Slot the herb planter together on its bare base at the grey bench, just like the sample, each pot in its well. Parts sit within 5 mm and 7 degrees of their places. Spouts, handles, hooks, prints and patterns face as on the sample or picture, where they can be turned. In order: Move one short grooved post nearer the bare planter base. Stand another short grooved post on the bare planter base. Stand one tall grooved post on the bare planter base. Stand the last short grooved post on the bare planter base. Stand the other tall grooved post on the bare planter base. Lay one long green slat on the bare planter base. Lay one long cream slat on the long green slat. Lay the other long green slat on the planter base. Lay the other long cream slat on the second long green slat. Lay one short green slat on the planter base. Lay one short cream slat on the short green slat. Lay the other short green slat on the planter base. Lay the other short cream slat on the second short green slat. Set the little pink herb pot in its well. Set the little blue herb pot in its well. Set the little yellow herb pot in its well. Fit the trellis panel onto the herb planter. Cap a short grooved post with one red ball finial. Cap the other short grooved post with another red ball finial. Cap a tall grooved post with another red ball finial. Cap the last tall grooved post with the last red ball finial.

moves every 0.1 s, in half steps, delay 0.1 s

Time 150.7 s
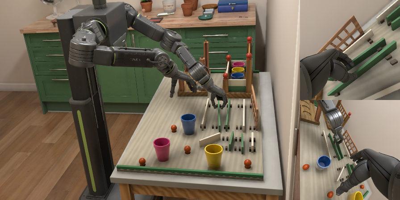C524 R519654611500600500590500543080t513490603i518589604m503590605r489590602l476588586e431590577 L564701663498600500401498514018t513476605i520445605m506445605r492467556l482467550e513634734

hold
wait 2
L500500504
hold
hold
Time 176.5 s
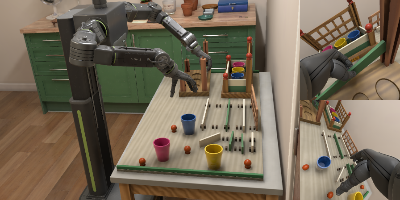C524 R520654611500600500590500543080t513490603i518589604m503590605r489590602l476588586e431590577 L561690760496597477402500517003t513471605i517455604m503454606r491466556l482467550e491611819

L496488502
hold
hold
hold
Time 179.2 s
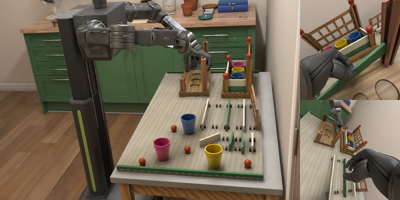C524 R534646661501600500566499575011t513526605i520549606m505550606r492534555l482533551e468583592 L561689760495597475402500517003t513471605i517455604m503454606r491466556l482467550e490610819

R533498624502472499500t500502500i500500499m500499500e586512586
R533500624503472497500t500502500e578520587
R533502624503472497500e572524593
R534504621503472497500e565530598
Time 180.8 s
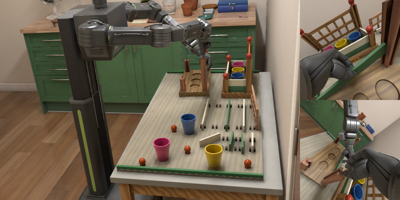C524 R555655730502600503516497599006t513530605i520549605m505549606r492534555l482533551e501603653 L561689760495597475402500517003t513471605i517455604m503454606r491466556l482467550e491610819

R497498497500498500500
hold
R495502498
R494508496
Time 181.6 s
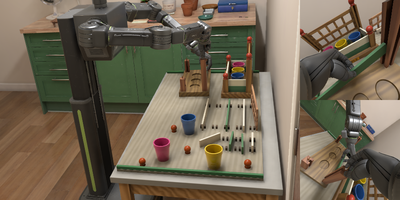C524 R555658730502600504515496599006t513530605i520549605m505549606r492534555l482533551e500605652 L561689760495597475402500517003t513471605i517455604m503454606r491466556l482467550e491610819

R495522498
R497522497
R498518496
Ri501501501m500502501
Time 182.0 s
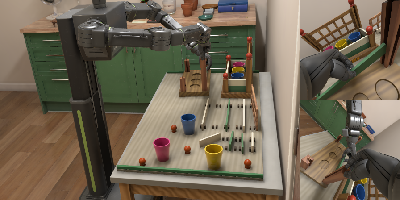C524 R555660730503600504516495599006t512528605i519547604m505547604r492534555l482533551e500607653 L561689760496597474402500517003t513471605i517455604m503454606r491466556l482467550e491610819

Rt500503499i501502502
R497516497m500503502
Rt500503499i501503502
Rt500504499i501504502
Rm500503502
Rt500505499i501505502m500504502
Ri501506502
Rt500506499
Rm501504502 Lt500499500i500501500m500500499
Rt501506498i501507502 Lt501500500i500501500m500501500
Ri502507502 Lt500501500i500499500m500499500
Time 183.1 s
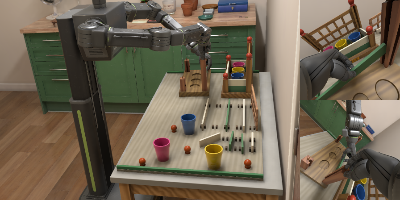C524 R554659730503600505516495599006t512529605i519547605m505548605r492534555l482533551e500607653 L561689760495597475402500517004t513471605i517455604m503454606r491466556l482467550e491610819

Rm501504502 Lt500501499i500499499m500499500
Rt501506498i502507502 Lt500502500i500498500m500498500
Lt500503500i500498500m499497500
Ri501507502 Lt500508500i500491501m500490500
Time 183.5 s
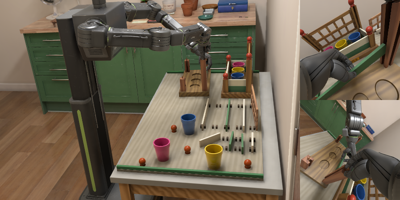C524 R554659730503600505516495599005t513530604i520547605m506549605r492534555l482533551e500607653 L561688760495597475402500518008t513473604i517452604m503452606r491466556l482467550e491610819

Rt500505499i501508502m500504502 Lt500509500i501488501m501488500
Lt500506500i502490501m502491500
Lt500503500i502495500
Rt500504499i502508501m500503501 Lm502499499
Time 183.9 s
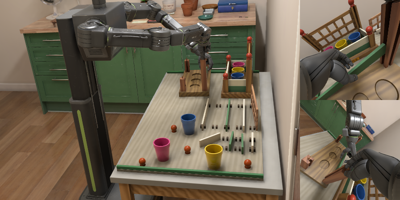C524 R554659730503600504516495599005t513531604i520548605m505549605r492534555l482533551e500607653 L561688760495597475402500518027t513481605i518441605m503441606r491466556l482467550e491610819

hold
Rt500503499
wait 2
Ri500505501m500501501
Rt501507498i499499500m500497499r500500499l500500499 L499494498
Ri499498500r500500498l500500498 L497482493497500499500i500499500
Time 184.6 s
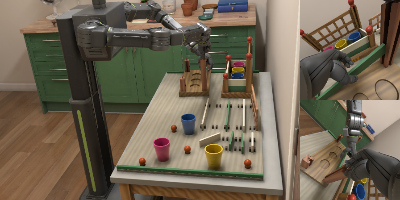C524 R554659729503600504516496599006t513531604i520550605m505550605r492534555l482533551e500607653 L561688760495597475402500518029t512482605i520440605m505440605r491466556l482467550e491610819

Rr500500498 L494470487
Rt501507498r500500498l501500498 L493464485495500498500
Ri500498499r500501498 L496470486
Rl500501498
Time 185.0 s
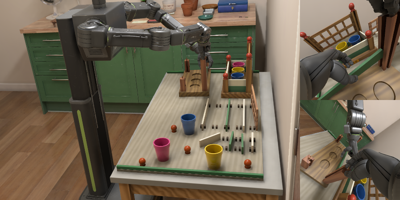C524 R554659730503600504516496599005t512531604i519549605m505549605r492533553l482533548e500607653 L560683758496596473402501517030t512482605i520439605m505440605r491466556l482467550e489608820

hold
Rr500501499
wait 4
L501502502
hold
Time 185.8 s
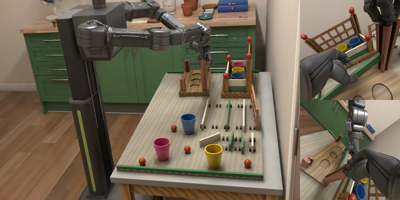C524 R554660729503600503516496599004t512532604i519547604m505549605r492535551l482534547e500607653 L560682757496596472402501517030t512482605i520439605m505440605r491466556l482467550e489608820

hold
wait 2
Lt500503500i500496501m500498500r500500501
Lt500512501i500487502m500491502r500503509l501501503
Lt500521501i499481501m499481502r499490533l501499522
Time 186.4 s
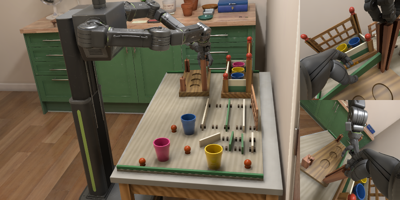C524 R554660729503600503516496599004t512532604i519547604m505549605r492535551l482534547e500607653 L560682758496596472402501517038t512486605i520434606m505437605r491467558l482467551e489608820

Lt500524499i498477498m498476500r498467545l497479538
Lt500517497m498480498r498445534l493450532
Lr499458514l492450514
Lr500478501l496466497
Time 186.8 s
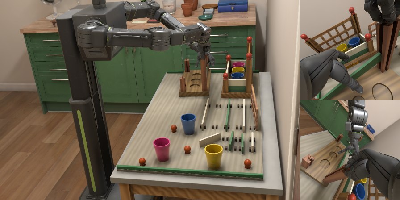C524 R554660729503600503516496599004t512532604i519547604m505549605r492535551l482534547e500607653 L560682758496596472402501517081t512509603i518412605m504412605r489421604l476426591e489608820

Lt500501500r500489498l500487495
L499502498t500495501i500503501m500504500r500499499l502512503
L498514492t500491501i500505501m500506500r500502499l501505502
L499528483i500505501l501499500
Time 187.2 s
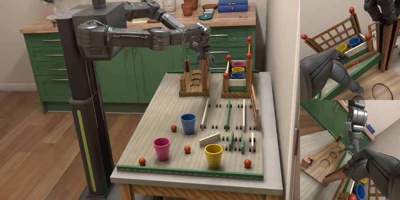C524 R554660729503600503516496599004t512532604i519547604m505549605r492535551l482534547e500607653 L560683757496596472402501517078t512505604i518415606m503414605r490416602l476424590e490608820

L498540477499500498500t500494500i500502500m500506500r500504500l500498500
L497544475t500495500i500499499m500506500r500505500l501506502
L496542478t500494500i500497498m500506500l500502501
L497538484t500494500i500497498m500506500r500504500l500502501
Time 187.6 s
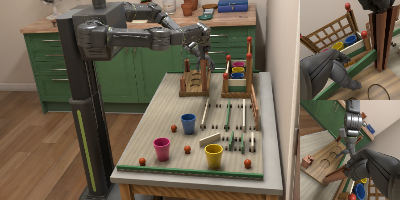C524 R554660729503600503516496599004t512532604i519547604m505549605r492535551l482534547e500607653 L560690753497596472402502518064t512497604i517421607m503421605r490421602l477423591e492613817

L499532487t500495500i500497498m500505500r500505500l500506501
L498526492t500495500i500493498m500505500
L498524492t500495500i500492498m500505500r500505500l500504500
L499520494t500495500m500505500r500505500l500504500
